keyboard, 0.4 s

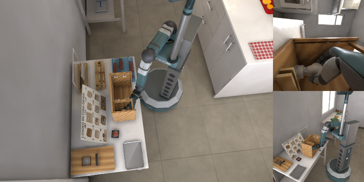R -82 1563 492, -73 54 -41, 13 -47 -87, 42, tips 15 17 125, 21 75 125, 4 74 126. Base. Camera 2426, 1 92 40, 100 -1 0

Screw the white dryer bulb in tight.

> a2 r1 k2 e7 l24 x5 index 0 -3 0 middle 0 0 -1
